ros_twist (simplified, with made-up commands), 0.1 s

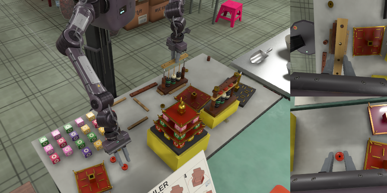R 545 -665 872, 47 -17 -87, -35 -94 0, 26. L 483 -50 1014, 0 0 -100, 94 -35 0, 21. Base. Camera 933 -1152 1812, -37 64 -67, 86 50 0

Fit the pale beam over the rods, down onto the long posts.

right_twist: {linear: {x: 0.001, y: -0.003, z: -0.008}, angular: {x: 0.00, y: 0.00, z: 0.00}}
right_gripper: {position: 0.026}
left_twist: {linear: {x: 0.000, y: 0.000, z: 0.000}, angular: {x: 0.00, y: 0.00, z: 0.00}}
left_gripper: {position: 0.000}
cmd_vel: {linear: {x: 0.000, y: 0.000}, angular: {z: 0.00}}
